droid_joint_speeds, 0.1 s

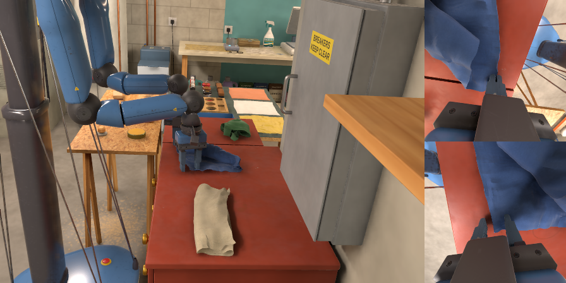R joints -10 2 97 0 -99 -96, 446 -149 938, 0 0 -100, 96 29 0, 40. L joints -27 0 99 0 -100 -63, 396 54 937, 0 0 -100, -100 1 0, 2. Torso joints 844. Base. Camera 418 -1292 1530, 8 91 -40, 100 -6 6

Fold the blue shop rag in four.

[0.00, 0.00, -0.06, 0.00, 0.06, 0.00, 0.58, 0.00, 0.00, 0.00, 0.00, 0.00, 0.00, 1.00, 0.000, 0.000, 0.000, 0.00]
